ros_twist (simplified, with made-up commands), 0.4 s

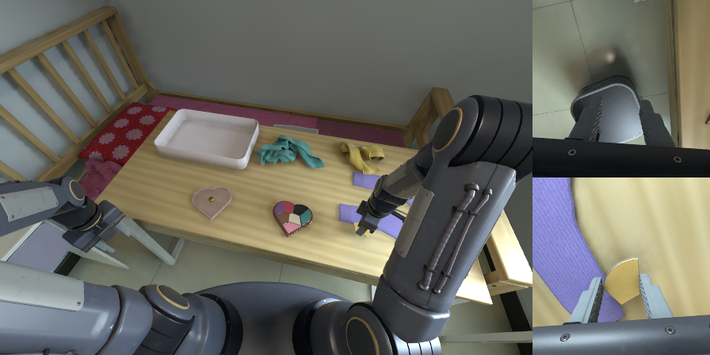R 380 -317 46, 0 0 -100, -84 54 0, 42. L 262 418 162, 0 0 -100, 89 -46 0, 43. Base. Camera 47 2 748, 60 2 -80, 3 -100 0

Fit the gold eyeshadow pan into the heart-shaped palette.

right_twist: {linear: {x: 0.075, y: 0.204, z: 0.031}, angular: {x: 0.00, y: 0.00, z: 1.22}}
right_gripper: {position: 0.040}
left_twist: {linear: {x: 0.000, y: 0.001, z: 0.000}, angular: {x: 0.00, y: 0.00, z: 0.00}}
left_gripper: {position: 0.043}
cmd_vel: {linear: {x: 0.000, y: 0.000}, angular: {z: 0.000}}
